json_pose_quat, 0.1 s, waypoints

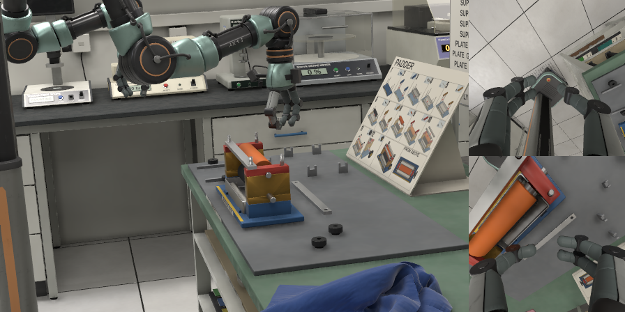R 480 -281 987, 0 -1 -100, 85 52 -1, 29, tips 0 -24 129, 12 22 130, -12 22 130. L 380 334 1017, 0 0 -100, 59 -81 0, 32, tips 0 25 146, 12 -24 147, -12 -24 147. Base. Camera -440 -1730 1332, 47 85 -23, 87 -49 -5
{"right": {"position": [0.480, -0.281, 0.987], "rotation": [0.001, 0.488, 0.873, -0.005], "gripper": 0.029, "thumb": [0.000, -0.024, 0.129], "index": [0.012, 0.022, 0.130], "middle": [-0.012, 0.022, 0.130]}, "left": {"position": [0.380, 0.334, 1.017], "rotation": [0.000, -0.951, -0.309, 0.000], "gripper": 0.032, "thumb": [0.000, 0.025, 0.146], "index": [0.012, -0.024, 0.147], "middle": [-0.012, -0.024, 0.147]}, "base": [0.000, 0.000, 0.000]}

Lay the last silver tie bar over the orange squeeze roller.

{"right": {"position": [0.507, -0.273, 0.987], "rotation": [0.001, 0.689, 0.724, -0.003]}, "left": {"position": [0.380, 0.333, 1.017], "rotation": [0.004, -0.951, -0.309, -0.002], "index": [0.012, -0.025, 0.147]}}
